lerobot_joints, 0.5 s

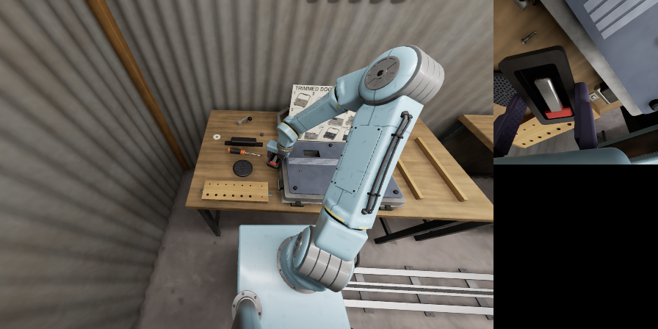R joints 26 39 38 124 -56 37 -114, 472 24 119, 0 1 -100, -47 -88 -1, 55. Torso joints 564. Base. Head 0 55. Camera 12 185 741, 57 0 -82, 0 -100 0
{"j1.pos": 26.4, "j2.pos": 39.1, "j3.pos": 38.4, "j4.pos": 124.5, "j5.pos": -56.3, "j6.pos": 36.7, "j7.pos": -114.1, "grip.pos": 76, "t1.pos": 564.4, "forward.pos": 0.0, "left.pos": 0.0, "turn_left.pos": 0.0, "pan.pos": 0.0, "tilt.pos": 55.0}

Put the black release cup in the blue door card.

{"j1.pos": 35.9, "j2.pos": 37.3, "j3.pos": 36.2, "j4.pos": 111.3, "j5.pos": -44.8, "j6.pos": 48.5, "j7.pos": -111.6, "grip.pos": 63, "t1.pos": 564.4, "forward.pos": 0.0, "left.pos": 0.0, "turn_left.pos": 0.0, "pan.pos": 0.0, "tilt.pos": 55.0}
